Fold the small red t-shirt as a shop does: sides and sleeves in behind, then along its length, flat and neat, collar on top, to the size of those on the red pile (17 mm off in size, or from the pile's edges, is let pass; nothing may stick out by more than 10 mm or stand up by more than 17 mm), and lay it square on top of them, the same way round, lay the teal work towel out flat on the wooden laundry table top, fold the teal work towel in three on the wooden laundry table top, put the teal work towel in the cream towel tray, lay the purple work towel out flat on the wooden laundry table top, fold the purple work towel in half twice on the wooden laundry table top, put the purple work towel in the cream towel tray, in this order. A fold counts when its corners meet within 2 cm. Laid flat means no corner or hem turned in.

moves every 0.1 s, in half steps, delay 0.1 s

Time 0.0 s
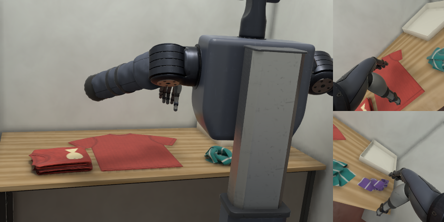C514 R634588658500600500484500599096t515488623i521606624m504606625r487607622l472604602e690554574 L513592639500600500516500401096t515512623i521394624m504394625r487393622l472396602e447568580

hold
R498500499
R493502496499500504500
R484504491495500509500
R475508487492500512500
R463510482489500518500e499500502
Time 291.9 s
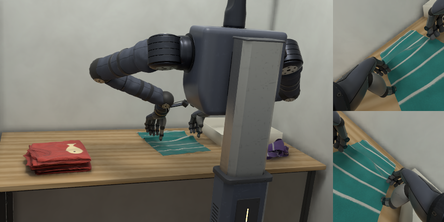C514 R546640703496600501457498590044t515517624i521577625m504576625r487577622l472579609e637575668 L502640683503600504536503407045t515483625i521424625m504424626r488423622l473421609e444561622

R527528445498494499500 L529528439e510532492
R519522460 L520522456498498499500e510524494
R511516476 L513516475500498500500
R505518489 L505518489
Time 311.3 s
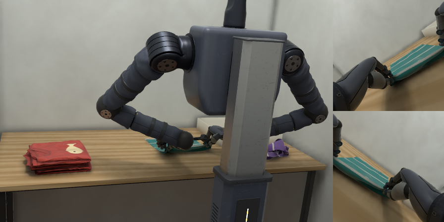C514 R557644679468582547462443573000t516538626i522552626m504549626r487547622l472549609e657589639 L512644659483582555532557424000t515460625i522447626m504448626r488453622l472451609e454590606

R510512480493500494500 L510514480490498497500
R509510484493500496500 L508510486492500498500
R505506489 L505506489
L502502494498500499500
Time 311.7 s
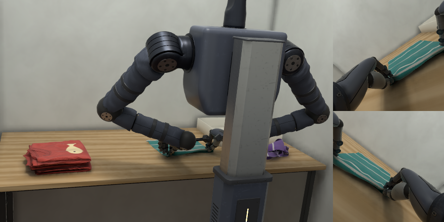C514 R559647675472586542461449577000t516538626i522552626m504549626r487547622l472549609e658589638 L515647654485586549534551421000t515460625i522447626m504448626r488453622l472451609e454592604

hold
hold
hold
R500498500t500515494i499493497m500498498r500503500l500503501 L500498500t501487495i499507497m500503498r499497500l500498501
R500496500t499501498i499508501m499510500r500508500l498512502 L500496500t500501498i500495500m500492500r499488501l498488502
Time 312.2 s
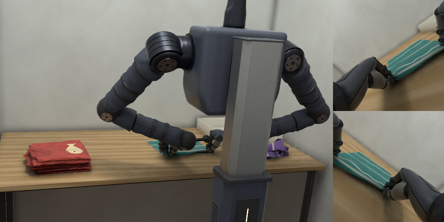C514 R559647674472586542460450577000t516538626i522552626m504549626r487547622l472549609e658589637 L515647654485586548534550421000t515460625i522447626m504448626r488453622l472451609e454592604

R500492500t499485499i499519501m500523501r499524501l499523501 L501494498t500517499i500482500m500480500r499478502l499477501
R502490499t499480499i499521500m500525500r500524501l500523500e502494509 L501492498t500523500i500478500m500483500r500479500l501476500e500496508
R504490495498500499500t500481500i500519498r501515499 L504490495498500499500i499482499m500484499r501486499
R505492489497500497500r501509499l501509499 L505490489496500499500m500492500r501491498l502491499
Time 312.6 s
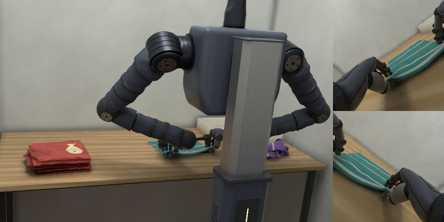C514 R559646674472586542461450577032t515523625i521568627m504572626r487570623l471573610e659588639 L515646653485586548534550421033t515477625i521428626m504430625r487431623l471427610e454592605

R507490483493500496500t500497500l501505499 L509488484494500498500r501494499
R508486477491500495500r500504500 L510488480493500496500e496506482
R510480480489500495500 L510482480487500494500r500498500e492508475
R509476484486500492500 L507476481483500493500e488502482
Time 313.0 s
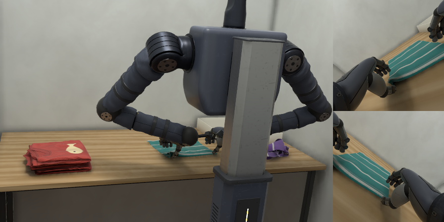C514 R561643670475589537459455580044t515517625i521576626m504576625r487576622l472579609e661585639 L517643649487589543535545418045t515483625i521423625m504424626r488424621l473421610e453593602

R504466493478500488500 L505464491478500490500e484488498
R497456503473500486500 L499456504474500489500e479476509
R491452518471500486500 L490454520470500488500e473468515
R486456527473500486500 L486456529472500488500e474464518
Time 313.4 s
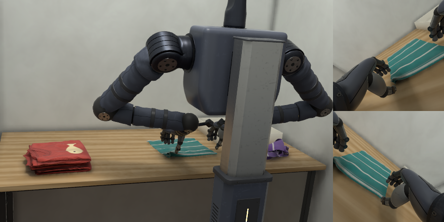C514 R562636669483596522456473586044t515517625i521576626m504576625r487577622l472579609e660581645 L518636648494596527538527412045t515483625i521423625m504424626r488423622l473421610e449588603

R488472520482498491500 L490472522483500493500
L498490508495500496500
R501498498 L501498498
L501498496500500500500
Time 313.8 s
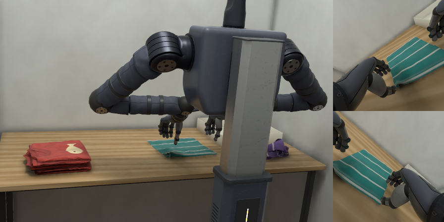C514 R560631672488599511454484588044t515517625i521576626m504576625r487577622l472579609e658578650 L516631651499599517539516409045t515483625i521423625m504424626r488423622l473421610e447585605

hold
R499502504t500504500i500496500m500496500r500496500l500496500 L497502503t500496500i500504501m500504500r500504500l500502500
R495502511t500505500i500498500m500499500 L495500511t500495499i500501500m500502499l500504500
R490500520499502498500t500503500i500497500m500497500 L490500520498500499500t500491498i500504499m500503499
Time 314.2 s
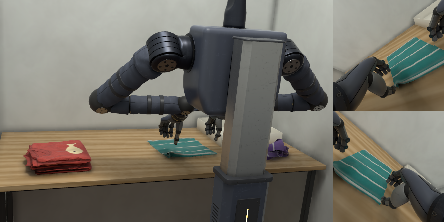C514 R560631672488599511455484588042t515518625i521576626m504575625r487576622l472578609e658578650 L516631651499599517539516409043t515482625i521424625m504425626r488424622l473422610e447585605

R483500539497502497500t500505499i500497499 L483500539496500499500t500498500i500502500m500501500
R477500556497500497500t500500499i500498500 L475502555494500498500t500496500i500504500m500502500
R470502564495500496500t500499500 L471502567494500498500t500503501i501501501m500501501e483472516
R469504568495500496500 L471504569495502496500e487472517
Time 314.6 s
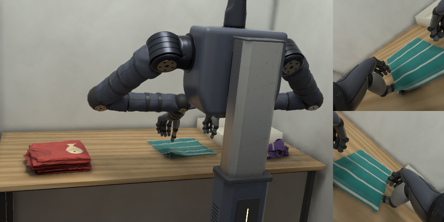C514 R556631681490599509455487588034t515523624i521572625m504573625r487573622l472575609e652579655 L512631661499599513539512409033t515476624i521428625m504428625r488427621l473425610e444581607

R471504569494500498500 L471504567495502496500i500499500e489474516
R471506567494502498500 L470506564494500498500t500501500
R472508565497502497500 L470506564494500498500
R472510565497500497500e459494530 L472510565494500498500
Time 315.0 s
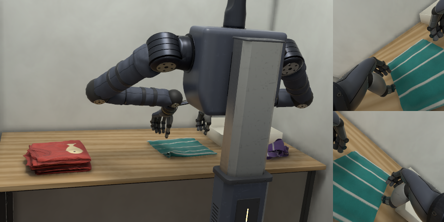C514 R550633696492600504455493589036t515521624i521572625m504572625r487573622l472575609e644579662 L506633675501600509539508408036t515479624i521428625m504428626r488427621l473425610e443576610

R473514563497500497500 L474514564496500499500
R473520561497500497500 L475520562496500499500
R476528558497500497500 L476528558496500499500e511494520
R480530552497500497500 L478530552498500499500e513496520
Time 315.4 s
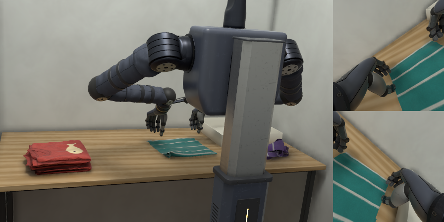C514 R544636710495600501455497589036t515521624i521572625m504572625r487573622l472575609e635579667 L500637689502600504539503408036t515479624i521428625m504428626r488427621l473425610e445575615

R484524537 L484524537498500499500
R490516522 L490516522
R497506510 L497506510
R499500502 L499500502
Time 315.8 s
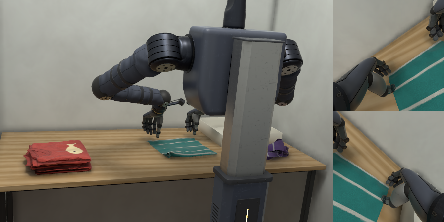C514 R541641717496600500455499589036t515521624i521572625m504572625r487573622l472575609e630579668 L497641696503600503539501408036t515479624i521428625m504428626r488427621l473425610e447575617

hold
L498500499
hold
hold
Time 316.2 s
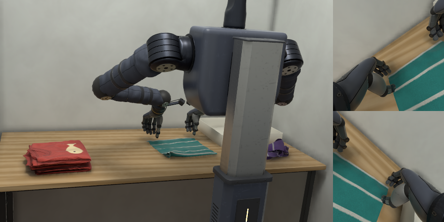C514 R541641717496600500455498589036t515521624i521572625m504572625r487573622l472575609e630579668 L497641696502600503539502408036t515479624i521428625m504428626r488427621l473425610e447575617

R498516499 L499514502
R496530499 L499528504
R499532498 L499534504
R500528500 L499528502
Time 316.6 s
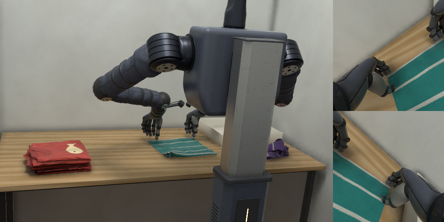C514 R541644717496600500455498589036t515521624i521572625m504572625r487573622l472575609e629581668 L496644696502600503539502408036t515479624i521428625m504428626r488427621l473425610e448576617

R500522500 L502520501
R500516500 L501516498
R500508500 L501510498
R500506500 L500506500
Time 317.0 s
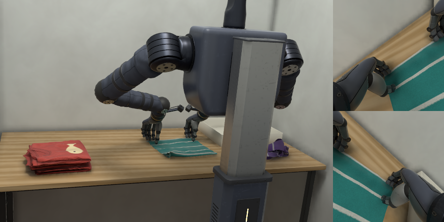C514 R541649717496600500455498589036t515521624i521572625m504572625r487573622l472575609e627583667 L497649697502600503539502408036t515479624i521428625m504428626r488427621l473425610e450579617

hold
Rt500501500 Lm500499500
Lm500499499
hold
Rt500504500i500495500m500496500r500496500l500495500 Lt500496500i500504500m500505500r500504500l500503500
R501502498t500505500m500495500r500495500 L500502500t500495500i500505500m500504500r500505500
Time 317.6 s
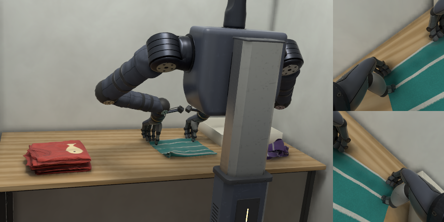C514 R541650717496600500455498589036t515521624i521572625m504572625r487573622l472575609e627583666 L497650697502600503539502408036t515479624i521428625m504428625r488427621l473425610e450579616

Rt500505500i500494500m500495500r500495500l500494500 L501502498i500505500m500504500r500505500l500503500
R502502499t500505500i500494500m500495500r500495500l500495500 L501502496t500495500i500505500m500505500r500505500l500504500
R502502499t500505500i500494500m500495500r500495500l501495500 Lt500496500i500505500r500505500l500505500
R503502497t500505500i500494500m500495500r500495500l501495500 L501502498t500496500i500505500m500505500r500505500l500505500
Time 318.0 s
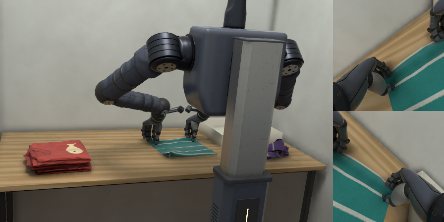C514 R541650716496600500455498589023t515526624i521564626m504566625r487566622l472568609e628583666 L497650696502600503539502408024t515473624i521434625m504434625r488434622l473430610e450579616

Rt500505500i500494500m500495500r500495500l500495500 L501502498t500495500i500505500m500505500r500505500l500506500
R501502498t500505500i500494500m500495500r500495500l500495500 L501502498i500505500m500505500r500505500l500506500
R501502498t500505500i500494500m500495500r500495500l500495500 L501502498t500495500i500506500m500505500r500505500l500506500
R501502498t500505500i500494500m500495500r500495500l500495500 L501502496t500495500i500506500m500505500r500505500l500506500
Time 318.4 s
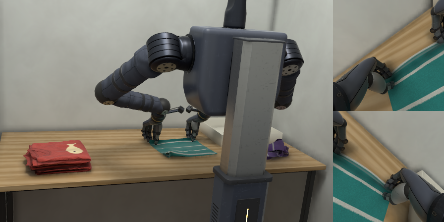C514 R541650716496600500455498589011t515532625i521557626m504559625r487560622l472561609e628583666 L497650695502600503539502408014t515469625i521441626m504440625r488441622l472437610e450579616

R503502497t500506500i500493499m500495500r500495500l500495500 Lt500495500i500506500m500505500r500505500l500506499
Rt500506500i500493499m500495500r500495500l500495500 L502502499t500495500i500506500m500505500r500505500l500506499
R501502496t500506500m500495500r500494500l500495500 L502502499t500494500i500506499m500505500r500505500l500506500
Rt500508499i500494498m500494499r500494500l500495500 L503502497t500494499i500507498m500505500r500505500
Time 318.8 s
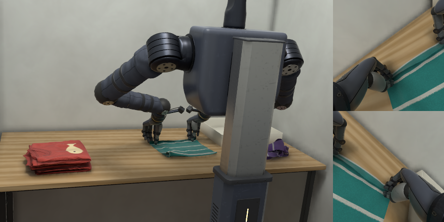C514 R541650715496600500455498589003t515535625i521552626m504555626r487554622l472556609e629583666 L497650695502600503539502408004t515465625i521446626m504445625r488446622l472444609e450579616

R503504497t500504499i499497499m500493499r500494500l500495500 L501502496t500492499m500506500r500505500l501505500
Rt501510498i499496499m500498499 Lt500497499m500506499r500504500
Rt501515496i499493498m501497498 Lt501491497m501502498
Rt502520493i499490496m501496497 Lt501485495i499508497m501503497l500501500
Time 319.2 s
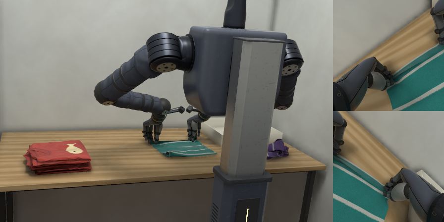C514 R541649715496600500455498589001t515535626i521550626m504551626r487547622l472550609e629583666 L497650695502600503539502408000t515464626i521448626m503450626r488452622l473450609e450579615

Rt502520493 Lt501481494i499510497m501504498
hold
hold
hold
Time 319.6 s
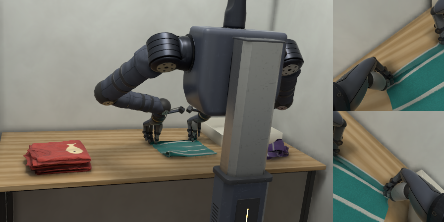C514 R541649715496600500455498589000t515536626i522550625m504551626r487547622l472549609e629583666 L497650694502600503539502408000t515463625i522449626m504449626r488453622l472451609e450580615

R501500498e499494504 L500498500
R501494498 L500492500
R500484500502502501500 L499482502502502501500
R500472500503502503500 L499470502504502501500m500505497e489484503
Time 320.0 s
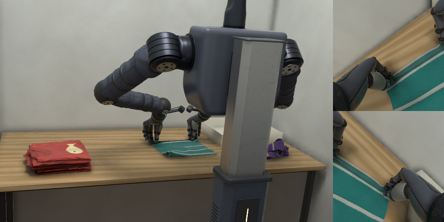C514 R542649714496600500455498589000t515536626i522550625m504551626r487547622l472549609e629583666 L497649694502600503539502408000t515463625i522450626m504449626r488453622l472451609e450579615

R500458500503502503500 L499458502506502502500e485480502
R500448500505502504500 L497450503508502500500e484480500
R499444502507502504500 L496444505508502500500
R499442502507502504500 L496438505508502502500
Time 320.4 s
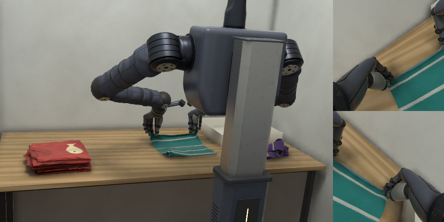C514 R541638715493600505457493590000t515536626i522550625m504551626r487547622l472549609e633580667 L497638695502600509537508407000t515463625i522450626m504449626r488453622l472451609e446574615

R498438501507502506500 L496438505508502502500
R497438503507502504500 L496438507508502502500
R496438505507502504500e507478512 L495440509508504502500e484472504
R496438505507502504500 L493440511509504505500e486470505
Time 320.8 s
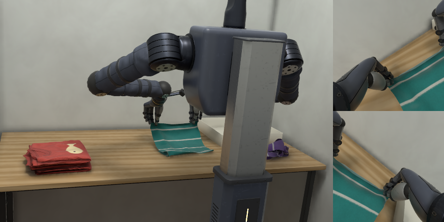C514 R541624716489599510459486590000t515536626i522550625m504551626r487547622l472549609e635576668 L496624697500599515535514407000t515463625i522450626m504449626r488453622l472451609e442569615

R496440507507504504500 L492438512509502505500e489474503
R495440509510504503500 L494438513508502502500e489476503
R495438509510502503500 L494440513508504502500e489476503
R495438509509502505500 L492440512510504503500e489476501
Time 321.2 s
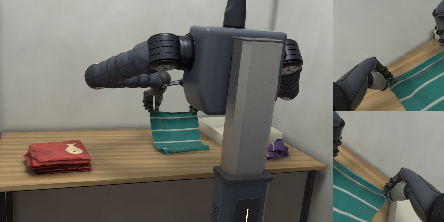C514 R540611718487598517461479590000t515536626i522550625m504551626r487547622l472549609e635572671 L495611700498598521532521408000t515463625i522450626m504449626r488453622l472451609e440564616

R495440509509504505500 L492440512510502503500e491474504
R495440509507504504500 L494440513510502503500
R496438507507502504500 L494438513509502505500
R496438507510502503500 L495440511507502504500
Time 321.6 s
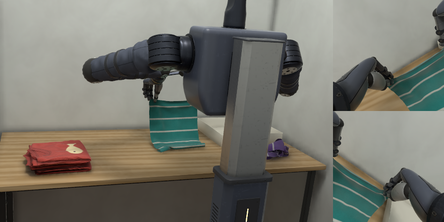C514 R539597720484596523464472589000t515536626i522550625m504551626r487547622l472549609e635569673 L493598703496596528530528409000t515463625i522450626m504449626r488453622l472451609e438559617

R496440507510502503500 L495438511508502502500
R496438507508502502500 L495438511510502503500
R496440507508502502500 L495440511510502503500e495470505
R496440507507502504500 L495440509508504502500
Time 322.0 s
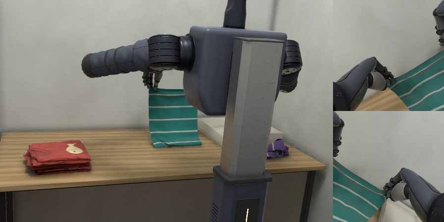C514 R538586722483594529466467588000t515536626i522550625m504551626r487547622l472549609e634566674 L492586706495594534528534410000t515463625i522450626m504449626r488453622l472451609e437555617

R496444505507502504500e495476511 L495442509508504502500
R497448503508502502500 L496448507508502502500
R499458504506502502500 L496458505506500502500
R497466503504500501500 L496466505504500501500
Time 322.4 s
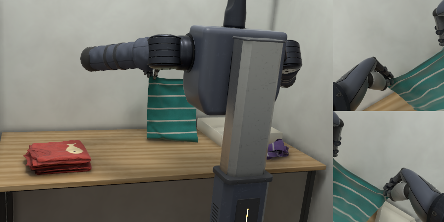C514 R537573723482592535468461586000t515536626i522550625m504551626r487547622l472549609e632561677 L491573708494592539526539412000t515463625i522450626m504449626r488453622l472451609e436549618

R499476504504500501500 L499478504
R499486502 L499486504502500501500
hold
hold
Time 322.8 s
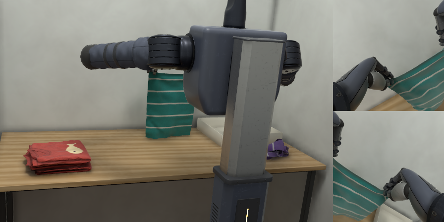C514 R537570724481591536468459586000t514536626i522550625m504551626r487547622l472549609e631560678 L491570709494591540526541412000t515463625i522450626m504449626r488453622l472451609e436548618

R500500500
hold
hold
hold
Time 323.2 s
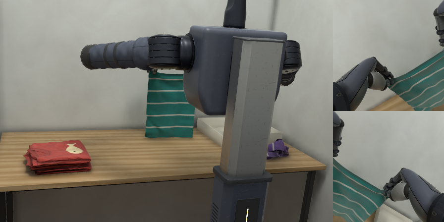C514 R537570724481591536468459586000t515536626i522550625m504551626r487547622l472549609e631560678 L491570709494591541526541412000t515463625i522450626m504449626r488453622l472451609e436548618

hold
hold
R500504500 L501504498
R500508500 L501508498
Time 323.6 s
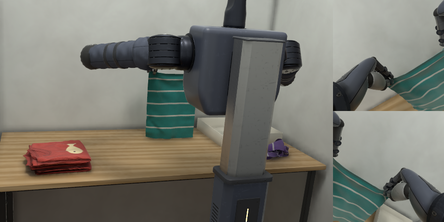C514 R537570724481591536468459586000t515536626i522550625m504551626r487547622l472549609e631560678 L491570708494591541526541412000t515463625i522450626m504449626r488453622l472451609e436548618

R501516498 L501516498
R501524498 L501524498
R501530496 L501530498
R504530495 L502532494
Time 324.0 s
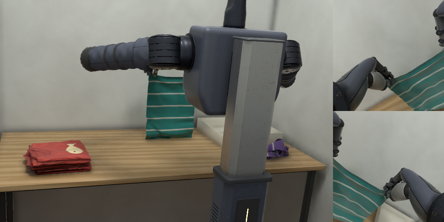C514 R537574723481591536469459586000t515536626i522550625m504551626r487547622l472549609e632562677 L491574708494591541526541412000t515463625i522450626m504449626r488453622l472451609e436550618

R507528481498500499500 L505528481e498508493
R511524466496500499500 L511524466496502499500
R515522452496500499500e517506490 L514520454
R517522446496500499500e520508489 L519524447494500498500
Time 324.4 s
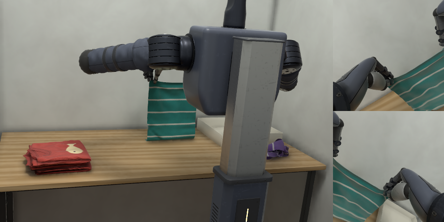C514 R539581717482592535468461587000t515536626i522550625m504551626r487547622l472549609e635565674 L493581702495592539525539412000t515463625i522450626m504449626r488453622l472451609e435553615

R516528450494500498500e516512488 L518528449
R514534456e514514487 L514532456494500498500
R512536462497500497500 L512536462494500498500
R512538462495500496500 L512540462494500498500
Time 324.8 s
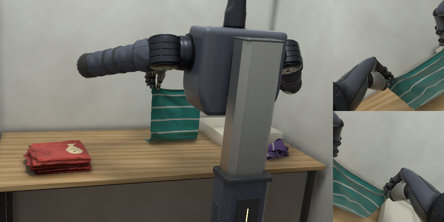C514 R542587707483593532468464588000t515536626i522550625m504551626r487547622l472549609e638568672 L496587692496593536526536410000t515463625i522450626m504449626r488453622l472451609e434556612

R512540462494500498500 L512540462
R512542462494500498500 L512540462496500499500
R512540464 L512540464494500498500
R512540464496500499500 L511540466494500500500e500516492
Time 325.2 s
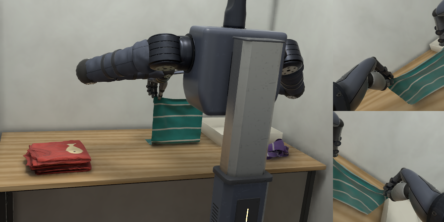C514 R545596699484594529468468589000t515536626i522550625m504551626r487547622l472549609e641572668 L499596683496594533526532409000t515463625i522450626m504449626r488453622l472451609e434561609

R512542464494500498500 L512542464494500498500e502514492
R512542464495500496500 L512542464496500499500
R512540464497500497500 L512542464496500499500
R512540464496500499500 L512540464494500498500
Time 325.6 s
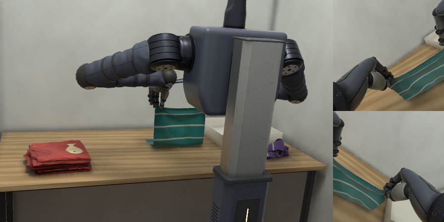C514 R548605691485596525467471590000t515536626i522550625m504551626r487547622l472549609e643576664 L502605676497595530526529408000t515463625i522450626m504449626r488453622l472451609e434566607

R511542466494500498500e511512484 L512540464494500498500
R512542464494500498500e510510486 L512540464496500499500
R512540464496500499500 L512540464496500499500
R512540464494500498500 L512540464494500498500
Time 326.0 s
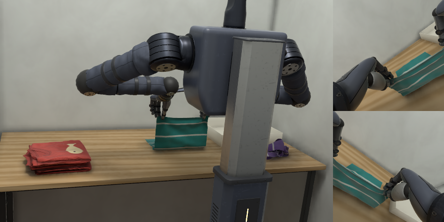C514 R550614683486597522467474591000t515536626i522550625m504551626r487547622l472549609e646579660 L504614668498596526527526407000t515463625i522450626m504449626r488453622l472451609e435571604

R510540461495500496500 L512540464494500498500
R512538464495500496500 L512540464494500498500e505518489
R512538464494500498500 L512540464494500498500e505516491
R511538466494500498500 L512538464494500498500
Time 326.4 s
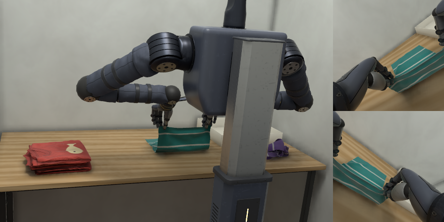C514 R553623675488598518467479592000t514536626i522550625m504551626r487547622l472549609e648583656 L507623660499598522527522406000t515463625i522450626m504449626r488453622l472451609e436575601

R511534468 L511532468
R510528472496500499500 L509528474496500499500
R506522477 L508522479
R505516483498500499500 L507518483496500499500
